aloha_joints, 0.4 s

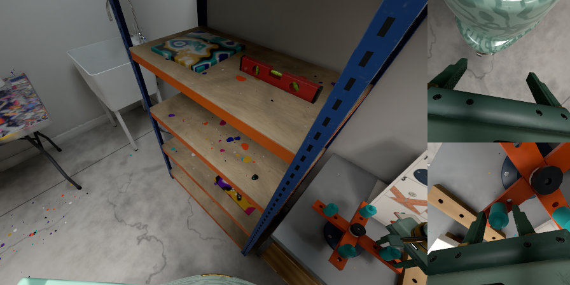R joints -15 23 32 109 76 -132 101, 236 -493 895, -2 -1 -100, 96 29 -2, 48. L joints 14 17 -129 30 -128 -8 -30, 43 249 544, -9 -24 -97, -95 33 1, 110. Torso joints 456. Base. Camera 110 4 1490, 66 3 -75, 5 -100 0
[0.247, 0.294, -2.256, 0.522, -2.235, -0.148, -0.523, 1.00, -0.254, 0.400, 0.565, 1.899, 1.335, -2.301, 1.756, 0.43, 0.456, 0.000, 0.000, 0.000]

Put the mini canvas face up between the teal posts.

[0.247, 0.287, -2.273, 0.509, -2.232, -0.157, -0.504, 1.00, -0.415, 0.600, 0.590, 2.096, 1.627, -2.435, 2.024, 0.49, 0.456, 0.000, 0.000, 0.000]
